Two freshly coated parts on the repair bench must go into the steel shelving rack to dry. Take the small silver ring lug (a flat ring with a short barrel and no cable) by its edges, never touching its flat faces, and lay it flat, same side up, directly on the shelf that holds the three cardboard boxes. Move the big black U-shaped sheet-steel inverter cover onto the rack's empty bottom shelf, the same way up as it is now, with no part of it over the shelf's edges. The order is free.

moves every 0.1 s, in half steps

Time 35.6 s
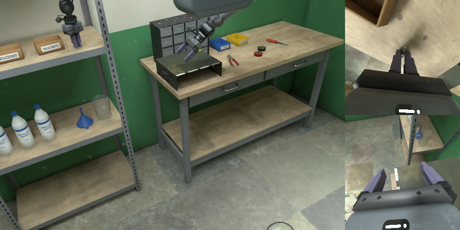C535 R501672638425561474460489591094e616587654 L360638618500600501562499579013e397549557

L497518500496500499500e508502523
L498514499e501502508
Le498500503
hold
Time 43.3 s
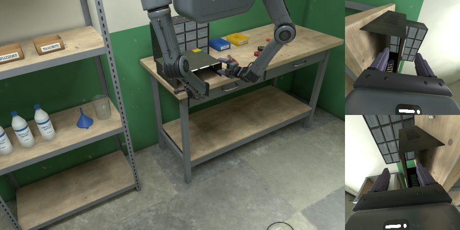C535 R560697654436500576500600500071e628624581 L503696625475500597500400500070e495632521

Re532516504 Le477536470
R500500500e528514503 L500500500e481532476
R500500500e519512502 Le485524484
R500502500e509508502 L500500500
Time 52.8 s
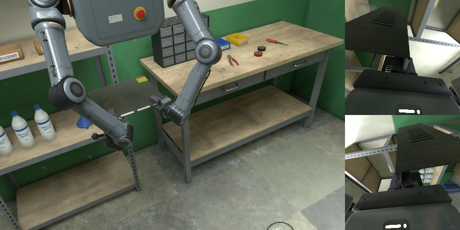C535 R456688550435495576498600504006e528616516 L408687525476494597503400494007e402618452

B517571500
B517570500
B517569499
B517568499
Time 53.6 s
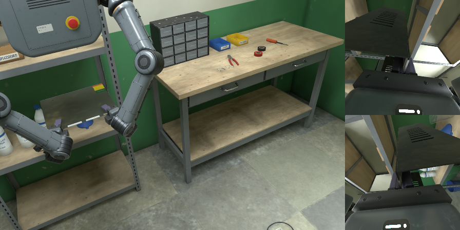C535 R397688536436495576498600504006e469616501 L349687511476494597503400494007e342618438

B513554499
B512550500
B511546500
B510542500
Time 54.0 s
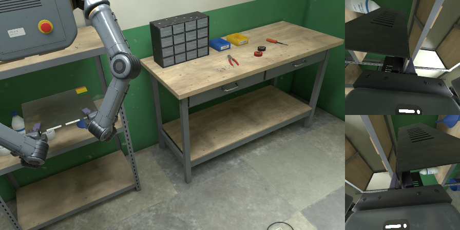C535 R376688531436495576498600504006e446616496 L328687506476494597503400494007e319618433

B509537500
B508532500
B507527499
B506521499
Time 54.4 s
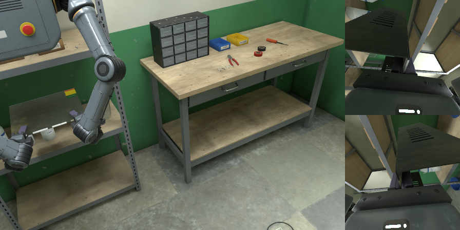C535 R362688528436495577498600504006e432616492 L314687503477494597503400494007e305618429

B504516500
B502511500
hold
hold
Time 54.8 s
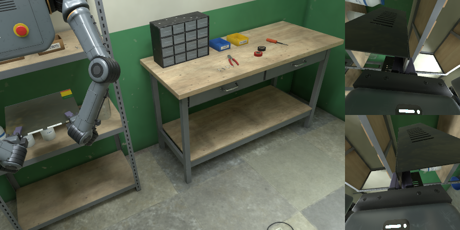C535 R358688527436495577498600504006e427616491 L310687502477494597503400494007e299618428

hold
hold
hold
R500498500500500500500 L500498500502500501500
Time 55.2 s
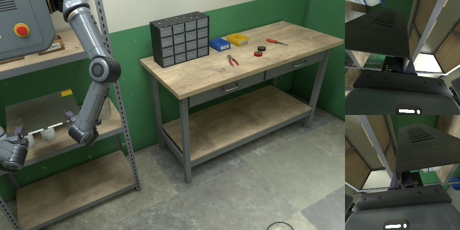C535 R359688527436495577498600504006e427616491 L311687502477494597503400495007e300618428

R500502500 L500502500
R500508500e497512498 L500508503e500512500
R499514502e495520496 L498514503e497522500
R499518502e497526498 L498518503e500526503
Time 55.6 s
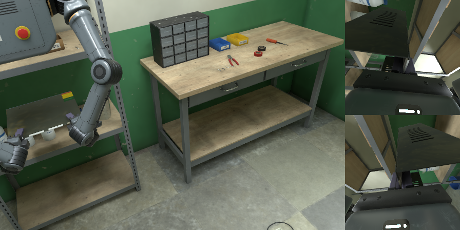C535 R359691527436497577498600503006e428619491 L311691502476495597502400496007e299620427

R500524500e494530498 L500524503e505530504
R500532503e494536498 L500532503e506538505
R499538502e494542498 L499536502e506542505
R500542500505500504500e491546496 L499542502e510546507
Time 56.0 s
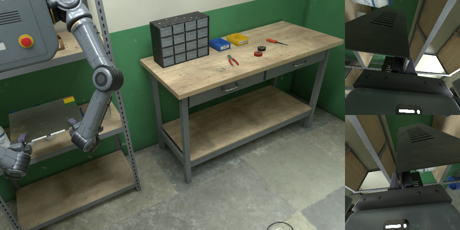C535 R359699527436497577498600503006e428626491 L311699502477495597503400496007e299628428

R500548500e486548495 L499548502e513548510
R499550502e485550496 L499550502506500502500e513550512
R499546502e493548500 L499544502e508548509
R499542502e496546499 L499540502e506546505
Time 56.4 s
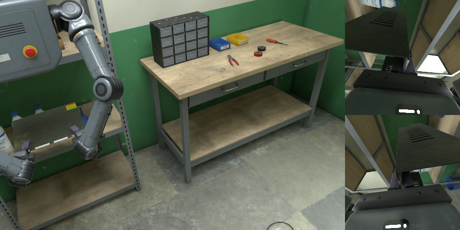C535 R359711527436496577498600503006e426637491 L311711502477495597502400496007e300638429

R500542500e494546498 L500540500e506546505
R500540500e496544499 L499540502e505546504
R500538503e498544499 L500538503e503544502
R499538502e498544499 L499538502e503544502
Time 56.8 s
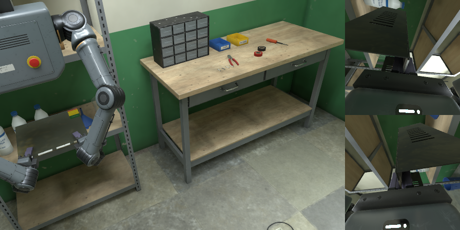C535 R359720527436496577498600503006e426647491 L311720502477495597502400495007e300648429

R499540502e496546499 L499540502e504546505
R500540500e496546499 L499540502e504546505
R499542502505500504500e494546498 L499540502e505546504
R499542502e494546498 L499540502e506546505
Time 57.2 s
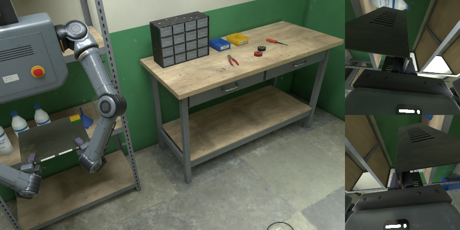C535 R359731527436496576498600504006e426657491 L311730502476495597503400495007e300658429

R500542500e496546499 L500542503e505546506
R502542501e496546499 L500542503e505546506
R499540502e499544502 L499538502e503546502
R499540502e499546502 L499538502e503546502
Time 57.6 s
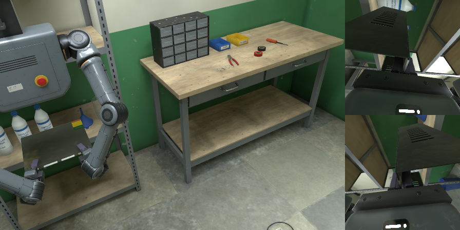C535 R359740527436496577498600504006e426667490 L311740502477495597503400495007e300668429

R500542500e497546500 L499540502508500503500e505546504
R500542500e496546499 L499542502e506546505
R499542502e497546500 L499542502e504546505
R499542502e499546502 L500542500e502546504
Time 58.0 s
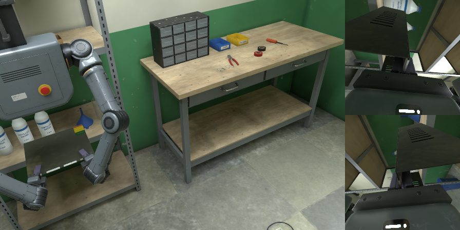C535 R359751527436496577498600504006e425677490 L311751502477494597503400495007e301678429

R499540502e499546502 L499540502e499546504
R500540500e499546502 L499540502e498546503
R500542500e496546502 L499542502e501548506
R499542502e499546502 L499540502e500546503
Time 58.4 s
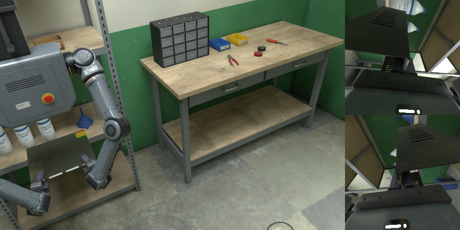C535 R359761527436496577498600504006e425687490 L311761502477494597503400495007e301688429

R499542502e499546502 L499540502e500546503
R500542500e499546502 L500542500e500546503
R500540500e499544502 L500540500e499546504
R499540502e499544502 L499540502e499546504
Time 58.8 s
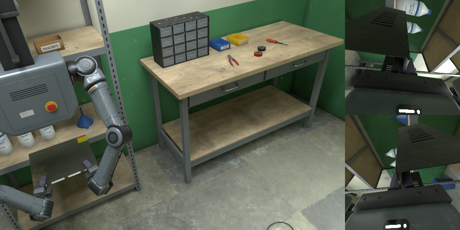C535 R359771527436496577498600504006e426697490 L311770502477494597503400495007e301698429

R500540503e499546502 L500540503e498546503
R499540502e499546502 L499540502e498546503
R499540502e499546502 L499540502e499546502
R500538500e502544501 L499538502e497544500
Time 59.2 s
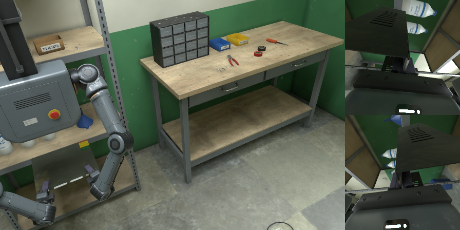C535 R359780527436496577498600504006e426707491 L311780502477494597503400495007e301708429

R500534500e506542502 L500532500e492544497
R500528500e508536503 L500526500e491538498
R499520502e500528503 L499520502e499528502
R499514502e493518502 L499514502e504516505
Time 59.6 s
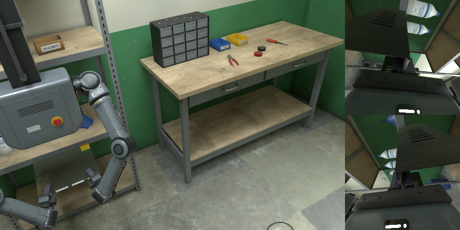C535 R359786527436496577498600504006e428715491 L311786502477494597503400495007e299716427

R499508502e490510500 L499508502e508508509
Re494504501 Le504506508
hold
hold
R499500502 L499498502
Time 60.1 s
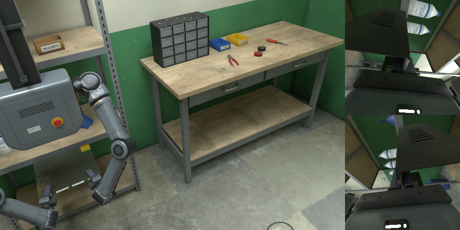C535 R359787527436496577498600504006e427716491 L311787502477494597503400495007e299717427

R499504502 L499504502
R499512502e499512502 L500512503e496516505
R500520503e503526502 L500520503e493528500
R499528502e500532503 L499526502e494532501
